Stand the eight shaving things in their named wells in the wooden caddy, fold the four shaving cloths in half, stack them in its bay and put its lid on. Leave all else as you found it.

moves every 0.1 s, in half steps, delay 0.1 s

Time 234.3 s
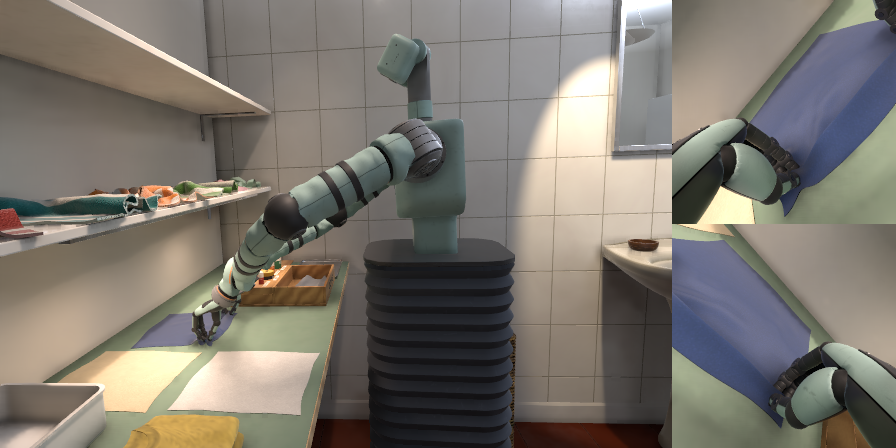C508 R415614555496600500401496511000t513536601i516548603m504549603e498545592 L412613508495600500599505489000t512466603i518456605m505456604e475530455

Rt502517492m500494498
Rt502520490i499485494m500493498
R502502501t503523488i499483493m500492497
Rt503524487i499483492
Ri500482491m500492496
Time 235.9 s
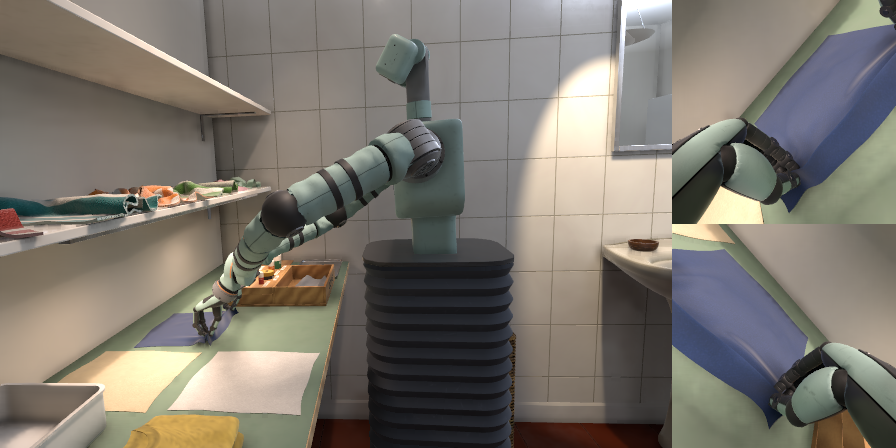C508 R418607554496600500400496509000t513537602i516549604m503547604e499546599 L414607507497600500600503491000t512466603i518456605m505456604e475526451

R539436496501498498500 L536434497500498500500m499509495
R540434497 L540434497501498498500e499458469
R541436496i501480491 L541436496499500497500
R541436496499500497500e505500524 L541436496t505472485
R541436496m501492496e501498519 L540436497499500497500
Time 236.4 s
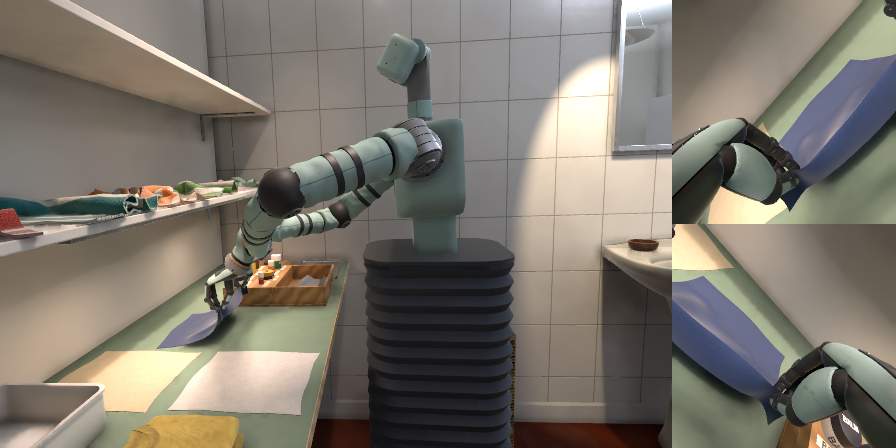C508 R427591553497600500400497508000t513537602i516548604m503547603e502548607 L424591506497600500600503492000t512465603i518456605m503457604e476517443

R541436496m501492497e502500513 L540436497
R541436496t503525486 L541434496499500497500i498522488
R542436494500502496500 L541434496
R544436495m501492496 L541434496499502497500
R541434496 L541436496
